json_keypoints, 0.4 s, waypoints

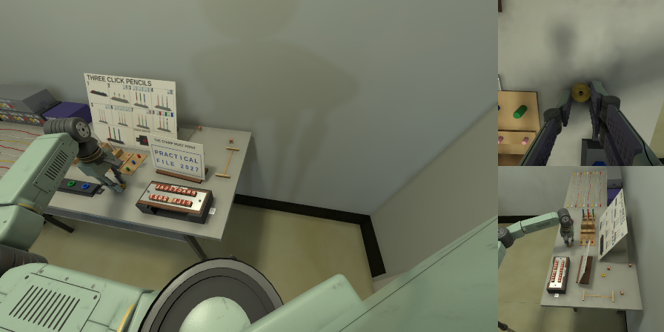R 785 258 802, 1 1 -100, -84 54 0, 23. Base. Camera 228 -32 1345, 61 -27 -75, -41 -91 0
{"arm": {"points": [784.0, 257.4, 922.3, 802.8, 246.4, 802.3, 766.5, 269.7, 802.3]}, "base": [0.0, 0.0, 0.000]}

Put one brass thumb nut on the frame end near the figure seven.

{"arm": {"points": [778.9, 253.2, 956.5, 787.9, 248.2, 836.6, 771.0, 259.3, 836.5]}, "base": [0.0, -0.1, 0.000]}
